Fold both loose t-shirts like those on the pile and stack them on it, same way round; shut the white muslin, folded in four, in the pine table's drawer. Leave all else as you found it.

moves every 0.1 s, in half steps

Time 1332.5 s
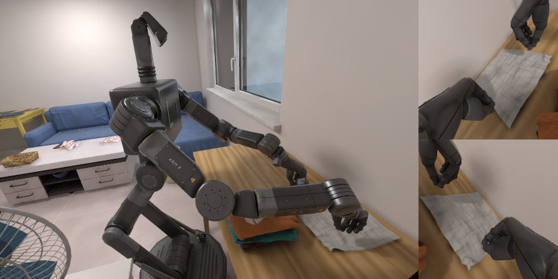C523 R594632363505600503582494557000t515546623i522553626m504547624r488551621l472553609e496584347 L580632415506600499402506517000t514459625i521451625m504450625r487450622l472447610e509590487

R505472503t500504499i499495499m500502501 L505474507500496498500t501497499i500499500
R503478504t500498500i499498499m500503501 L505478505500496498500t501497499
R501484504m499503501 L503486506500498498500t501496499m500501500
Rt500500499i500499499
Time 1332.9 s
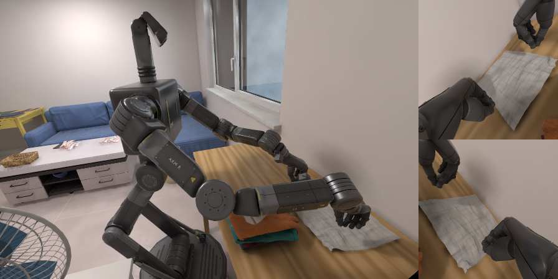C523 R595628364505600504582493557000t514542624i521550626m504550625r488551621l472553609e496583346 L581628416507600499401507515000t513460625i521451625m504450625r487450622l472447610e510589487

Rt500502499
Rt501504498m500500501 Lt501497499
Rm500499500
Li501498500
R498498502
Rt501504499
Ri501501500m501499500
hold
hold
Ri500502500m500499499
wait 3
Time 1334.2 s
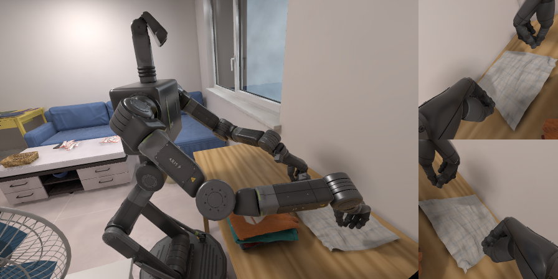C523 R595628364505600504582493557000t513541624i522549625m504550625r488551621l472553609e496583346 L581628416507600499401507515000t513460625i522452625m504450625r487450622l472447610e510589487

hold
hold
hold
Rt501503499
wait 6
Li500497501
hold
hold
Li500499500
Ri501503501 Lt501496499
hold
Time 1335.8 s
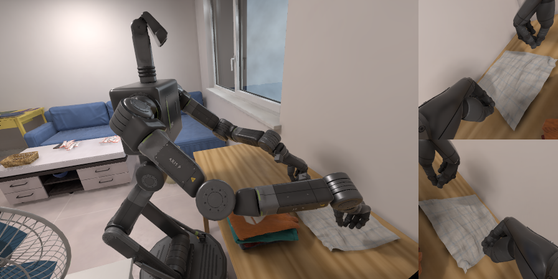C523 R595628364505600504582493557000t513541624i522549625m504550625r488551621l472553609e496583346 L581628416507600499401507515000t513460625i522451625m504450625r487450622l472447610e510589487

Rt500503498i501502500 Lt501497499
hold
hold
hold
hold
hold
hold
hold
Rt501504499
hold
Ri500502500
hold
hold
hold
hold
hold
hold
hold
Li501497500
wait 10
Rt500503499i501502500
Ri501503500
hold
hold
hold
hold
Rt501503499
Ri500502500
hold
hold
hold
hold
hold
hold
hold
hold
hold
Li500498500
hold
hold
hold
hold
hold
hold
hold
hold
Ri500503500
hold
Li500497500
hold
R498498500t500501499i502508502m500501500r499502501l500502500 L498498500500502500500t500499499i501492502m500498500r500497500l500498500
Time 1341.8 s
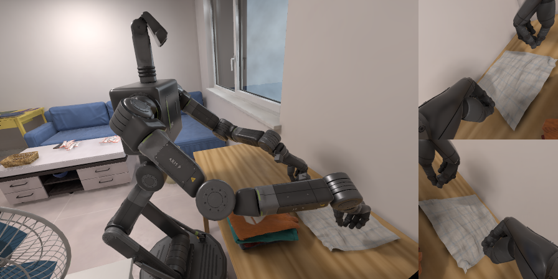C523 R595628364505600504582493557000t513541623i522549625m504550625r488551621l472553609e496583346 L581628416507600499401507515000t513460625i521451625m504450625r487450622l472447610e510589487

R496502501498498500500t500489502i502517504m500507501r499512502l498511502 L498502498500504502500t500510500i502486502m500489501r500492500l499490501
R496506501498494502500t500475501i502527502m499527503r499523501l498521501 L497506496501508504500t500522500i503473502m500478502r499474501l498478501
R494510501498492502500t500471501i501526501m500528501r500525500l500524500 L497510494501510504500t501528500i501472500m500471501r500472500l500476500
R494510499498492502500t501479500i499519498m500520500r501516499 L497512494501510504500i499479498m500480499r501479499
